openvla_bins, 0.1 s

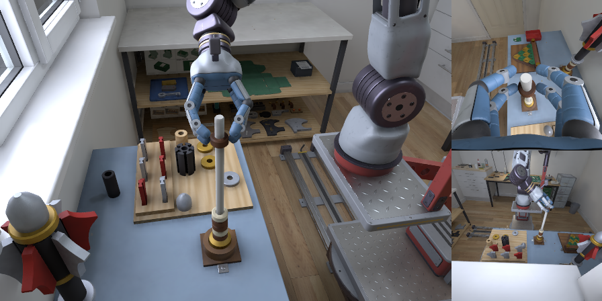R -11 -31 566, 6 97 -23, -100 5 -5, 31, tips 18 -24 146, 18 23 146, -18 24 147, -18 -24 147. Base. Camera 686, 1 -78 -63

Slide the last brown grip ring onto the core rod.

128 142 139 128 128 128 64 128 128 128 128 128 128 128 128 128 128 128 128 128 128 128
